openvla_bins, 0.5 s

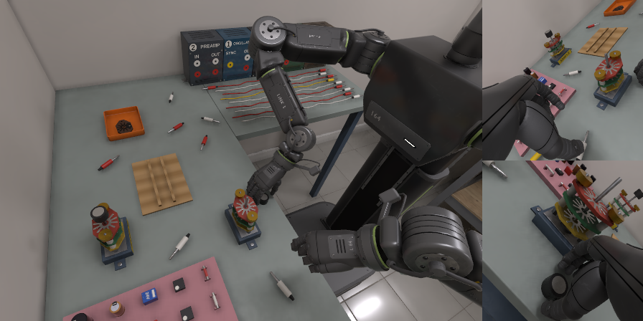R 68 106 722, -9 68 73, -82 37 -44, 46, tips 13 9 104, 17 67 105, 3 68 105, -11 69 102, -23 70 91. L 133 168 470, -9 47 88, 100 7 6, 31, tips 13 -10 104, 13 -69 105, 5 -36 62, -9 -33 56, -18 -33 50. Base. Camera 619, 9 -67 -73

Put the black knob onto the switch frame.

128 130 130 128 128 128 139 128 131 128 128 126 128 128 126 128 128 126 128 128 125 128 128 128 128 128 128 128 95 128 128 128 128 128 128 128 128 128 128 128 128 128 128 128 128 128 128
